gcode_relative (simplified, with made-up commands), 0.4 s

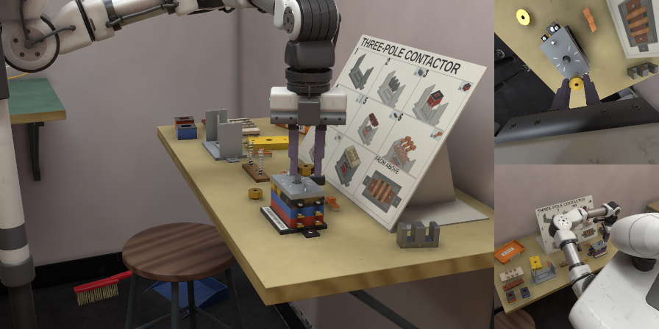R 465 -508 105, 0 0 -100, 75 -66 0, 25. Base. Camera -180 -1173 424, 59 74 -32, 78 -62 0

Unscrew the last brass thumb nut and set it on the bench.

G91 G1 X-22.8 Y-11.6 Z7.9 A0.0 B0.0 C-41.4 S13.7
